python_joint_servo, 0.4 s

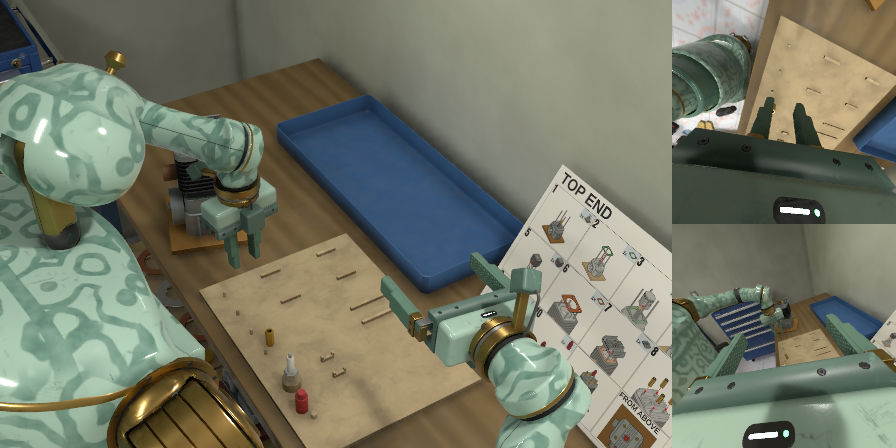R joints 25 51 5 122 -77 73 -57, 423 -199 389, 24 97 -7, 97 -24 -9, 110. L joints 82 50 -81 120 116 -112 15, 418 207 149, 0 0 -100, 100 0 0, 28. Torso joints 311. Base. Camera -153 -722 1109, 49 60 -64, 77 -64 -1
right.servo_j([0.442, 0.888, 0.092, 2.130, -1.336, 1.273, -0.991])
right.gripper.move(0.110)
left.servo_j([1.426, 0.881, -1.410, 2.090, 2.021, -1.957, 0.260])
left.gripper.move(0.028)
torso.move(0.311)
base.move(0.000, 0.000, 0.000)

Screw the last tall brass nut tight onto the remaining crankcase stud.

right.servo_j([0.441, 0.888, 0.093, 2.131, -1.335, 1.273, -0.991])
left.servo_j([1.320, 0.672, -1.532, 2.023, 1.778, -1.826, 0.786])
